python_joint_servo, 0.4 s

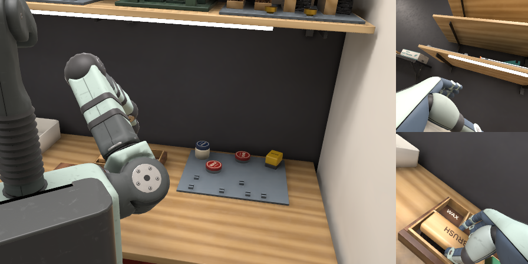R joints 132 -9 -34 111 -25 15 41, 552 -331 857, 20 24 -95, 78 -63 0, 24, tips 13 14 105, 12 63 105, 6 37 53, -9 36 47. L joints 143 63 41 111 -17 -3 -4, 541 141 1187, 17 -97 -14, -91 -10 -41, 81, tips 13 10 103, 18 -89 104, 3 -89 105, -11 -90 102. Torso joints 628. Base. Camera -529 33 1496, 76 -48 -43, -52 -86 4
right.servo_j([2.308, -0.163, -0.597, 1.934, -0.437, 0.262, 0.720])
right.gripper.move(0.024)
right.move_thumb(0.013, 0.014, 0.105)
right.move_index(0.012, 0.063, 0.105)
right.move_middle(0.006, 0.037, 0.053)
right.move_ring(-0.009, 0.036, 0.047)
left.servo_j([2.490, 1.092, 0.720, 1.941, -0.299, -0.053, -0.068])
left.gripper.move(0.081)
left.move_thumb(0.013, 0.010, 0.103)
left.move_index(0.018, -0.089, 0.104)
left.move_middle(0.003, -0.089, 0.105)
left.move_ring(-0.011, -0.090, 0.102)
torso.move(0.628)
base.move(0.000, 0.000, 0.000)

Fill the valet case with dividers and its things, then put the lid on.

right.servo_j([2.302, -0.160, -0.595, 1.932, -0.435, 0.266, 0.721])
right.gripper.move(0.025)
right.move_thumb(0.013, 0.013, 0.105)
right.move_index(0.012, 0.064, 0.105)
right.move_middle(0.006, 0.037, 0.054)
right.move_ring(-0.008, 0.036, 0.047)
